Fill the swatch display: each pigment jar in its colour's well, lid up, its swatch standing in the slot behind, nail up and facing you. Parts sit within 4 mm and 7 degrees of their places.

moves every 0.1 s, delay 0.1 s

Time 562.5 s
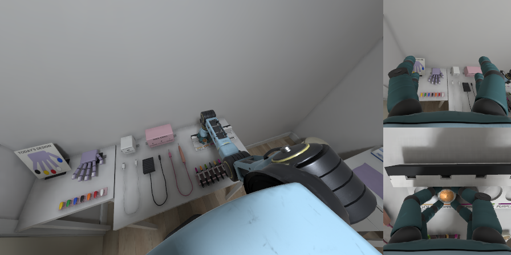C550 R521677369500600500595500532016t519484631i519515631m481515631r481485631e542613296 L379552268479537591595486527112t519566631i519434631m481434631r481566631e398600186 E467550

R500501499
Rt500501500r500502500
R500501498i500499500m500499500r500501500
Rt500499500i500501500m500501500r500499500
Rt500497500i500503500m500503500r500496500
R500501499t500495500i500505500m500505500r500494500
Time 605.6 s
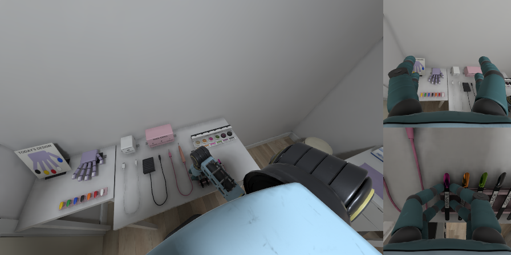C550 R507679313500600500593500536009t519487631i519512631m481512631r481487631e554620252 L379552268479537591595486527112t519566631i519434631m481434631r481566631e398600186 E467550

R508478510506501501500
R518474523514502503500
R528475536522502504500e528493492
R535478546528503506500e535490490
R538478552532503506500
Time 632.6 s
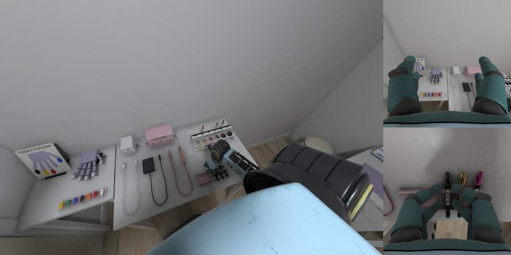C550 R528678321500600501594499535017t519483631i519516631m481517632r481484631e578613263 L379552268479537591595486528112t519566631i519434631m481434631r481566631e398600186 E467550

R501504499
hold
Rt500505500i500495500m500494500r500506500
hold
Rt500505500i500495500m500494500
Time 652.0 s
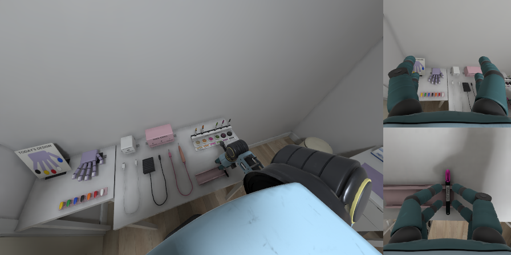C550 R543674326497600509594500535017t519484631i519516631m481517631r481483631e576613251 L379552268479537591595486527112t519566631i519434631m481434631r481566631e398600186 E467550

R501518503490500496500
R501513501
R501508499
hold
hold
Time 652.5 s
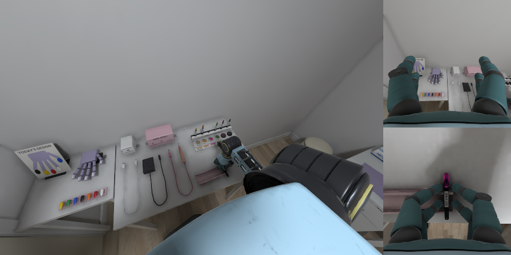C550 R543679326501600500594500535017t519484631i519516631m481517631r481483631e574614257 L379552268479537591595486527112t519566631i519434631m481434631r481566631e398600186 E467550

Rt500504500i500495500m500496500r500506500
hold
Rt500504500i500495500m500496500
R500500499t500504500i500495500m500496500r500506499
Rt500499500i500499500m500495500r500504500
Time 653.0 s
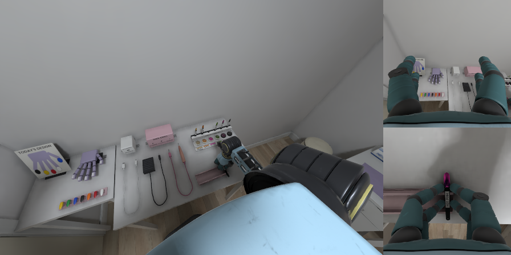C550 R543679326500600500594500535009t519488631i519513631m481514631r481488632e574614257 L379552268479537591595486527112t519566631i519434631m481434631r481566631e398600186 E467550

Rt500500499i500498499m500499500r500502499
Rm500499499
Rt500501500
hold
hold
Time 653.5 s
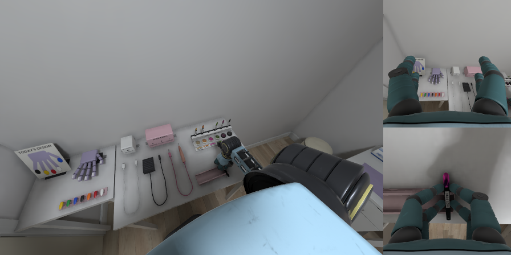C550 R543679326500600500594500535009t519487631i519512631m481513631r481489631e574614257 L379552268479537591595486527112t519566631i519434631m481434631r481566631e398600186 E467550

R500488503503500501500
R499478508507500503500
R496471519516500506500
R493472529525500510500
R491474537532501512500
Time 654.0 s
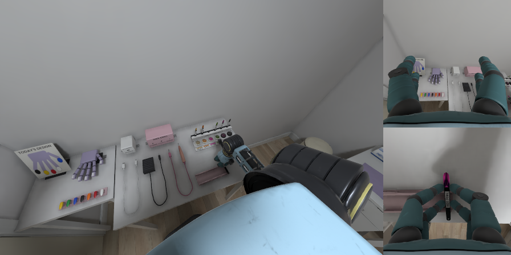C550 R542672331495599514594500535009t519487631i519512631m481513631r481489631e575613254 L379552268479537591595486527112t519566631i519434631m481434631r481566631e398600186 E467550

R490475541536501513500
R490475543537501514500
R490475543538501514500e496496479
R490476544538501514500e495498484
R490476544538501514500i500499500e494500490
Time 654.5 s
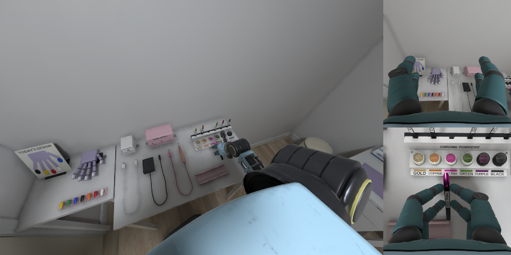C550 R538663348481582554594500534009t519487631i519512631m481513631r481489631e574612247 L379552268479537591595486527112t519566631i519434631m481434631r481566631e398600186 E467550

R490477544538501514500e492503497
R490477544539501514500e493505505
R489478544538501514500
R489480543537501513500
R489483542534501512500i500498499
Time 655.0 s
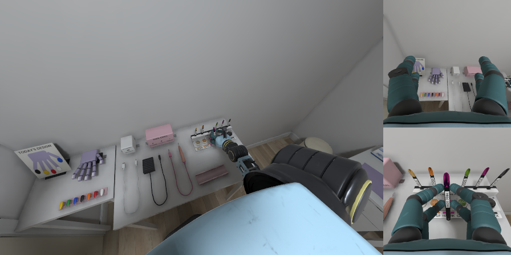C550 R533652368469536588594500533009t519487631i519512631m481513631r481489631e571614249 L379552268479537591595486527112t519566631i519434631m481434631r481566631e398600187 E467550

R489488539530501511500
R491494534524501509500
R492499527519500506500
R495503517512500504500
R497504509i500499500
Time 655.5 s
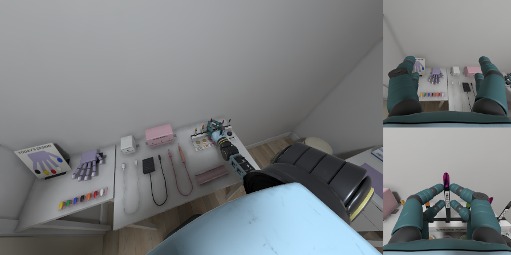C550 R529649381468503595595500532009t519487631i519512631m481513631r481489631e569617260 L379552268479537591595486527112t519566631i519434631m481434631r481566631e398600186 E467550

R500503503
hold
hold
Ri500498499
hold
hold
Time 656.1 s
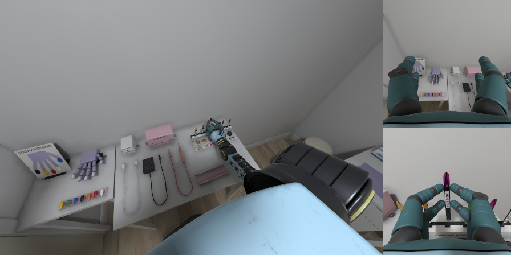C550 R529650382468500595595501532009t519487631i519512631m481513631r481489631e568617264 L379552268479537591595486527112t519566631i519434631m481434631r481566631e398600186 E467550

R500506499500500501500
R500511499499500502500
R500514499i500499500
R501514499499500502500
R501513499
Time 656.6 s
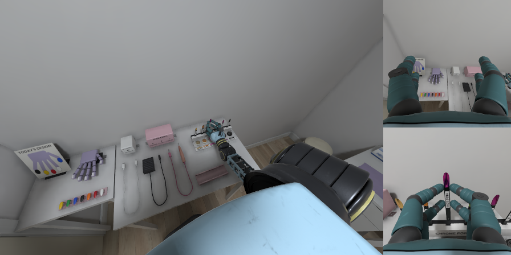C550 R528653382468500595595502532009t519487631i519512631m481513631r481489631e567618266 L379552268479537591595486527112t519566631i519434631m481434631r481566631e398600186 E467550

R500512499
R500513499
R501515499
R501517499i500498499
R501517499
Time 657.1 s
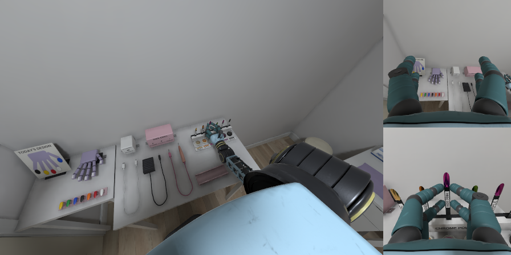C550 R528658382468500595595503532009t519487631i519512631m481513631r481489631e566618268 L379552268479537591595486527112t519566631i519434631m481434631r481566631e398600186 E467550

R501513499
hold
R500503500
R500501499i500499500
hold
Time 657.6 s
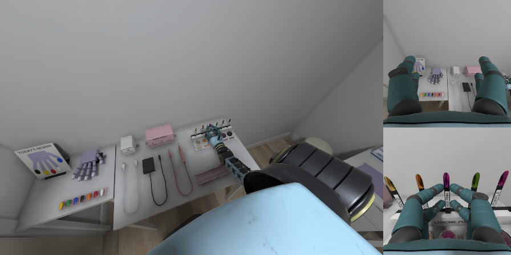C550 R528663382468500595595503532009t519487631i519512631m481513631r481489631e565618271 L379552268479537591595486527112t519566631i519434631m481434631r481566631e398600186 E467550

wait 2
Rr500501500
Ri500499500m500499500
Rt500499500i500501500m500501500r500499500
Rt500496500i500504500m500504500r500497500
Rr500496500
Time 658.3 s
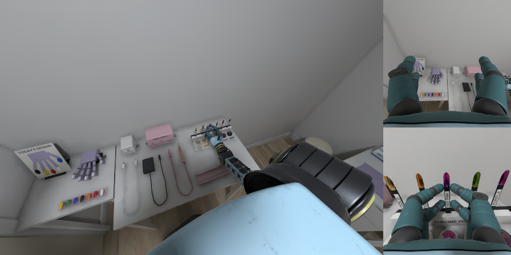C550 R528663382468500595595503532010t519487631i519513632m481514631r481488631e565618271 L379552268479537591595486527112t519566631i519434631m481434631r481566631e398600186 E467550

Ri500504500r500495500
Rm500501500r500497500
hold
R501499498
R505498488497500499500
R509496477493500498500t500498500i500502500m500502500r500498500
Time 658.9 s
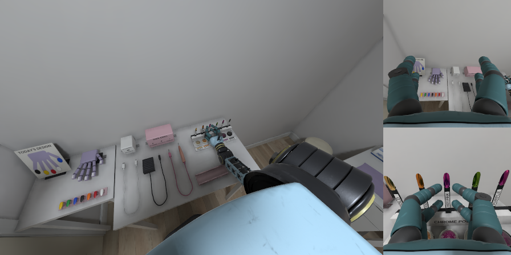C550 R528663382468500595595503532018t519483631i519517632m481517631r481484631e565618271 L379552268479537591595486527112t519566631i519434631m481434631r481566631e398600186 E467550

R512492467490500496500
R513487463489500496500t500496500i500504500m500504500r500495500
R513485465490500495500
R511485469491500496500t500495500i500505499m500505500r500495499
R510486473492500496500
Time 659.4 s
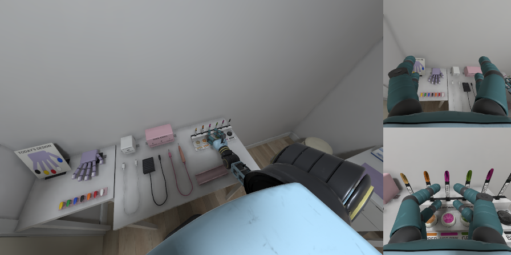C550 R532660371468513594595503532024t519480631i519520632m481520631r481480632e571616256 L379552268479537591595486527112t519566631i519434631m481434631r481566631e398600186 E467550

R509486475493500497500t500495500i500505500m500505500r500495500
R509486475493500497500
R509485475493500497500t500495500i500505500m500505500r500495500
R509485475493500496500t500497500
R509486475493500496500t500496500i500505500m500505500r500495500
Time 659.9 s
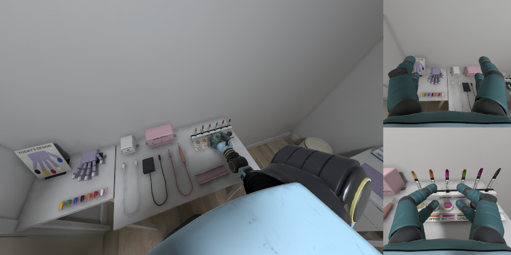C550 R536655360469525592595502531036t519474631i519526631m481526631r481474631e574611243 L379552268479537591595486527112t519566631i519434631m481434631r481566631e398600186 E467550

R509486476493499496500t500497500
R508487477494499497500
R506491484496500498500
R504495491498500499500
hold
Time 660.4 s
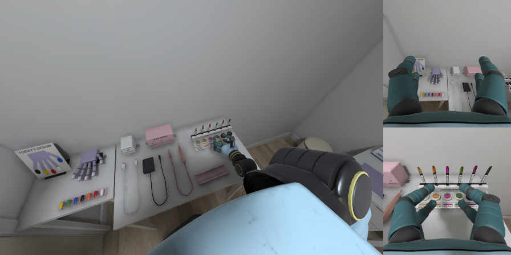C550 R539650351470535589595500532045t519470631i519530631m481530631r481470631e575606233 L379552268479537591595486527112t519566631i519434631m481434631r481566631e398600187 E467550

hold
hold
hold
hold
hold
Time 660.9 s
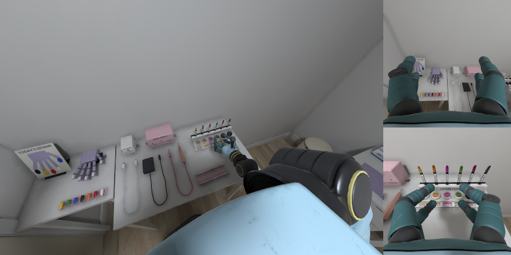C550 R539650350470536589595500532045t519470631i519530631m481530631r481470631e575605232 L379552268479537591595486527112t519566631i519434631m481434631r481566631e398600186 E467550

hold
hold
hold
hold
hold
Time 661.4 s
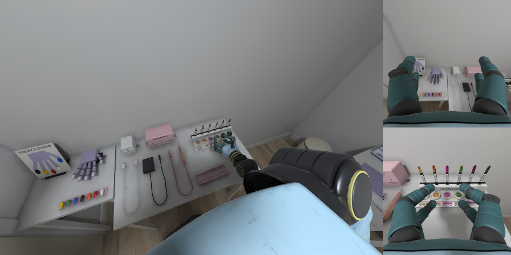C550 R539649350470536589595500532045t519470631i519530631m481530631r481470631e575605232 L379552268479537591595486527112t519566631i519434631m481434631r481566631e398600187 E467550

done
